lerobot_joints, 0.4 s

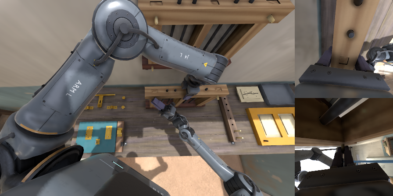R joints 33 34 -83 97 19 44 -25, 382 76 269, 7 90 43, -26 44 -86, 10. L joints 113 -9 -127 75 -55 31 -63, 520 -55 261, 0 0 -100, -86 -51 0, 64. Torso joints 556. Base. Camera 208 26 812, 30 16 -94, 48 -88 0
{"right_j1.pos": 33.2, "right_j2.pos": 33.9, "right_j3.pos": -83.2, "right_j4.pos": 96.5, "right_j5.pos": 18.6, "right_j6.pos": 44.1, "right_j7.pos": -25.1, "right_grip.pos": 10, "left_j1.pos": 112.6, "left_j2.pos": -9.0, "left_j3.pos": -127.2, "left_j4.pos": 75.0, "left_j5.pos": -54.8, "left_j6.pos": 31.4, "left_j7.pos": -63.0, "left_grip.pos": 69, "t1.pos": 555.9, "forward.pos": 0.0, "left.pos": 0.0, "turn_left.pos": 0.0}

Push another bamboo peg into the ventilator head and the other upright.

{"right_j1.pos": 33.4, "right_j2.pos": 33.9, "right_j3.pos": -83.3, "right_j4.pos": 96.3, "right_j5.pos": 18.4, "right_j6.pos": 44.6, "right_j7.pos": -25.0, "right_grip.pos": 25, "left_j1.pos": 112.5, "left_j2.pos": -9.1, "left_j3.pos": -127.3, "left_j4.pos": 75.0, "left_j5.pos": -54.8, "left_j6.pos": 31.4, "left_j7.pos": -63.1, "left_grip.pos": 58, "t1.pos": 555.8, "forward.pos": 0.1, "left.pos": 0.0, "turn_left.pos": 0.0}
